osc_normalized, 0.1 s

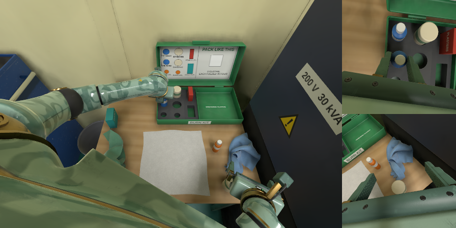R 336 -121 158, 74 -1 -67, -1 -100 0, 110. L 539 315 86, 45 17 -88, 35 -94 0, 35. Base. Head 29 54. Camera 105 35 663, 51 28 -81, 48 -88 0

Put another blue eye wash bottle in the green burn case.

[0.000, 0.000, 0.000, 0.000, 0.000, 0.000, -1.00, 0.000, 0.003, -0.016, 0.000, 0.000, 0.000, 0.45, 0.000, 0.000, 0.000, 0.000, 0.000]
